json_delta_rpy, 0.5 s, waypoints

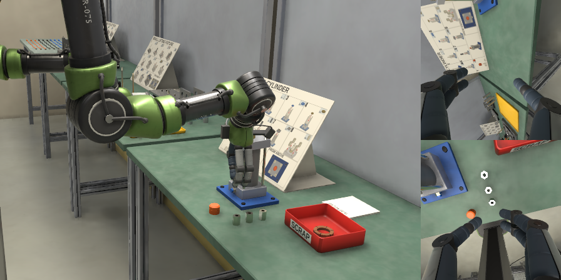R 471 -126 125, -1 0 -100, -18 -98 0, 31, tips 0 -25 145, 12 23 147, -12 24 147. L 362 227 188, 81 14 -56, -58 29 -77, 80, tips 0 49 145, 12 -48 147, -12 -48 147. Base. Camera -93 -1100 569, 43 85 -30, 90 -44 4

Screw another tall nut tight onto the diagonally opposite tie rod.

{"right": {"position": {"x": -1.0, "y": -3.6, "z": -74.6}, "rotation": {"roll": -0.1, "pitch": -0.2, "yaw": -0.1}, "thumb": {"thumb_x": 0.0, "thumb_y": -0.1, "thumb_z": 0.0}, "index": {"index_x": 0.0, "index_y": 0.1, "index_z": -0.1}, "middle": {"middle_x": 0.0, "middle_y": -0.5, "middle_z": -0.1}}, "left": {"position": {"x": 0.0, "y": 0.2, "z": 0.0}, "grip": 0.64, "thumb": {"thumb_x": 0.0, "thumb_y": 0.2, "thumb_z": 0.0}, "index": {"index_x": 0.0, "index_y": 0.4, "index_z": -0.2}, "middle": {"middle_x": 0.0, "middle_y": 0.2, "middle_z": -0.1}}, "base": {"forward": 0.1, "left": 0.0, "turn_left": 0.0}}
